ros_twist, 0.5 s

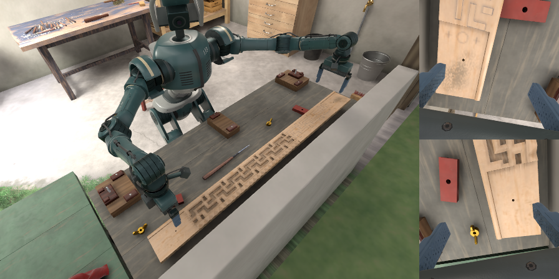R 542 -462 939, -2 0 -100, 100 2 -2, 110. L 535 474 939, -2 -1 -100, -100 0 2, 110. Base. Camera 899 -539 1576, -55 41 -73, 65 76 -6

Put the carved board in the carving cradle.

right_twist: {linear: {x: 0.014, y: 0.005, z: 0.000}, angular: {x: 0.00, y: 0.00, z: 0.00}}
right_gripper: {position: 0.110}
left_twist: {linear: {x: 0.016, y: -0.004, z: 0.000}, angular: {x: 0.00, y: 0.00, z: 0.00}}
left_gripper: {position: 0.110}
cmd_vel: {linear: {x: 0.000, y: 0.000}, angular: {z: 0.000}}
